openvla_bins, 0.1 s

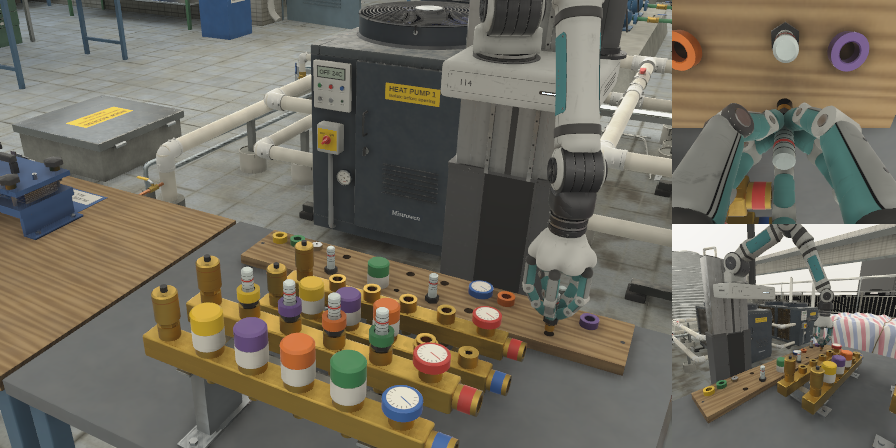R 368 142 1129, 0 89 45, 13 45 -88, 11, tips 0 -13 147, 12 -4 147, 8 11 146, -8 11 147, -13 -4 147. Base. Camera 712, 0 -89 -45

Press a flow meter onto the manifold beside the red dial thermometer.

121 114 120 128 128 128 0 128 128 128 128 128 128 128 128 128 128 128 128 128 128 128 128 128 128
